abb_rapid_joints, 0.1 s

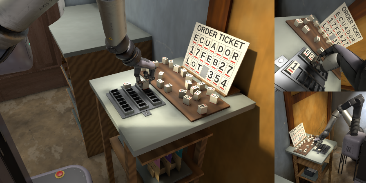R joints 131 20 25 124 42 37 -59, 469 -72 845, 1 0 -100, 100 9 1, 11, tips 12 23 104, 12 55 105, 5 36 56, -8 35 50. Torso joints 730. Base. Camera 210 -701 1261, 28 78 -55, 93 -36 -2
MoveAbsJ [131.0,20.4,25.5,123.9,42.4,36.9,-58.5], vmax, fine, tool0;
g_MoveTo 10.7;
Set_thumb [12.3,22.6,104.3];
Set_index [12.5,55.3,105.5];
Set_middle [5.2,36.5,56.0];
Set_ring [-8.3,34.9,49.7];
Set_torso [729.6];
Set_base [0.0,0.0,0.0];

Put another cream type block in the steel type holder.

MoveAbsJ [128.0,20.6,25.8,123.0,39.5,38.2,-57.0], vmax, fine, tool0;
g_MoveTo 0.0;
Set_thumb [12.6,28.0,103.2];
Set_index [13.1,50.0,104.4];
Set_ring [-8.3,34.9,49.6];
Set_base [-0.1,0.1,0.0];
